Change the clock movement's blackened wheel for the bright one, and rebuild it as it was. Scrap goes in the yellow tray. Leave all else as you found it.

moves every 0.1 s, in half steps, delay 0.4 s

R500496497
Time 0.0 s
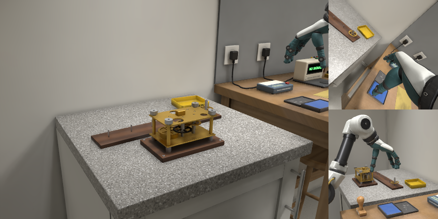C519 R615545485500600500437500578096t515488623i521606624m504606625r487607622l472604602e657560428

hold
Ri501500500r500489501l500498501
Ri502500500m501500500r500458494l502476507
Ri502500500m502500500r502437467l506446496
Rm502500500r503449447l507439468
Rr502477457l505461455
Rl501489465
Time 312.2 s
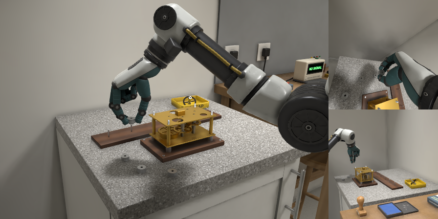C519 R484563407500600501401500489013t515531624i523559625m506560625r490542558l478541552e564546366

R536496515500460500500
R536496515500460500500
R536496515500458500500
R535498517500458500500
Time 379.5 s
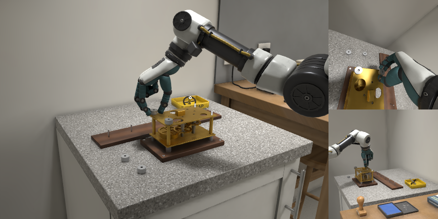C519 R495568434501600501404501473019t515530624i524564625m506564625r490543558l478541553e569533388

R502496496500474500500t500501500i499493500m500494500
R502496496500510500500t500504499i499497499m500499499
R505498496503544500500t500509498i499496499m500498499r500500499l500500499
R505496496502566499500t501514496i499495498m500497498r500500497l500500497
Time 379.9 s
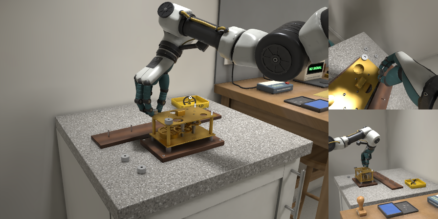C519 R495568435500600500430500428015t515532625i524562626m506561626r490541565l479539559e556517392

R504496495500580500500t502514496i499494498m500495498l501500497
R502496496500588500500m500494497r500500497
R502496496500602500500t503512496r500500497l501501498
R501496494500614500500m500493497l501500498
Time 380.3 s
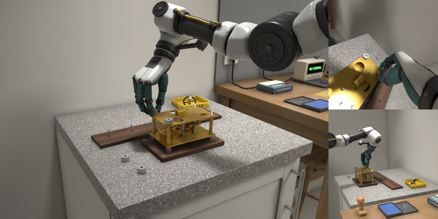C519 R495568435500600501424501435013t514533625i524560626m506560626r490541565l479539559e562526390

R501496494501622502500i499493497r500500497l500500498
R501496494503622500500t502511497l500500498
R499496496502626499500r500501497l500500498
R499496496502626499500
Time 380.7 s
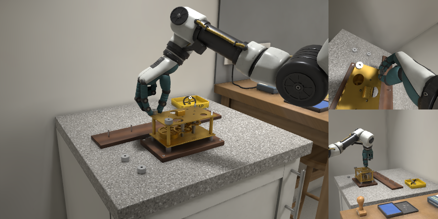C519 R495568434501600500400501490012t514534624i524561626m506561625r490541561l479540555e574540383

R500496497502628499500i498493498r500501498l500501498
R502496496502630499500
R500496497500632497500
R499496496500632497500t502511497r499501499l500501499
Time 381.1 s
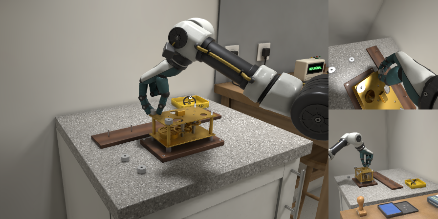C519 R495568434500600499424501565012t514534624i524560625m506561625r490541558l479539553e569547368

R499494496500626497500
R500496497502614499500
R500496497502600499500
R500494497502584499500
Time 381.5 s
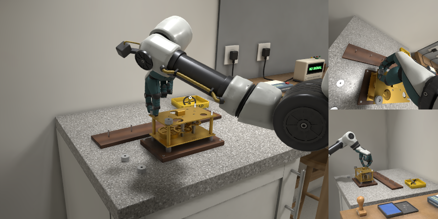C519 R495568434500600499499501600012t515533624i524561626m506560625r490542557l479540551e553541361

R502494496500564500500
R502494496500536500500
hold
hold
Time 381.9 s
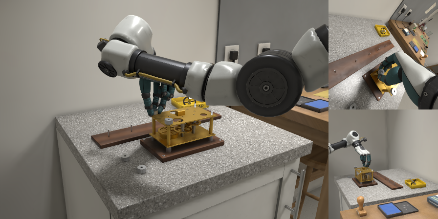C519 R495568434500600500566500575012t515533625i524560625m506560625r490542556l478541551e540526365

hold
R502496496500476500500t501508498i499496499m500497499
R502496496500450500500t500501500i500499500m500499500
R502496496501422502500t500498500i500502500m500502500
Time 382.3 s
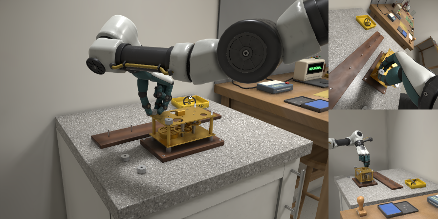C519 R495568434500600500581500559012t515533625i524560625m506560625r490542556l478541551e537520368

R502496496501408502500t499496500i500503500m500504500
R503496498500394500500t499496500i500504500m500505500
R502498499500380500500
R502498499500370500500t500498500
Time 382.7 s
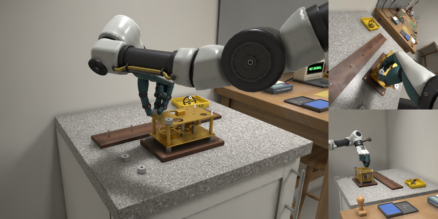C519 R495568434500600499567500574014t516532625i524561626m506560626r490542556l478541551e542529364

R502496499501370502500r500499504l501498502
R502494499501370502500t500500499l500498505
R502496499501370502500r500499507l500499504
R500496497500372500500r500499505l500500503
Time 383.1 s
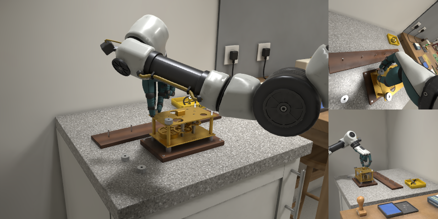C519 R495568434500600499502501600023t515528625i524566626m506565626r490542556l478541551e556544361

R500496497500376500500i500499499r500499505l500501503
R499494498498376501500r500500502
R499496498498378501500r500500502l501500502
R500494497498382501500
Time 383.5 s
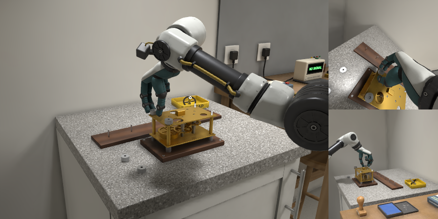C519 R495568434501600500426500567023t515528624i524566626m506565626r490541562l478539555e571547371

R500494497498392501500l501500501
R500494497498402501500l500500501
R500496497497414500500t500504500i500496500m500494499l500499501
R500494497498426501500
